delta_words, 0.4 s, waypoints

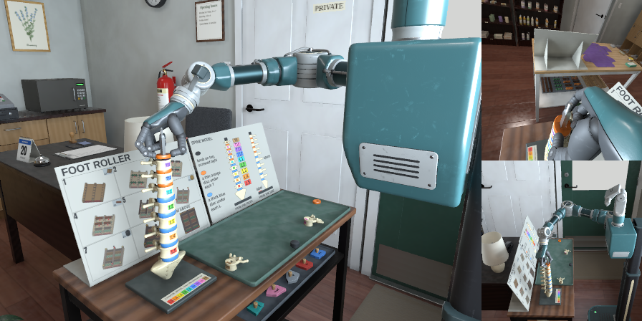R -172 201 735, 14 90 -42, -94 -1 -34, 16, tips 18 25 106, 17 68 108, 6 44 67, -10 42 59, -22 41 54. Base. Camera 522, 0 27 96, 100 1 0

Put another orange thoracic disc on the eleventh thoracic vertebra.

R right 1 up 1 tipaway 0 open 1t500499500i500501500m500500500l501500499 B500500500
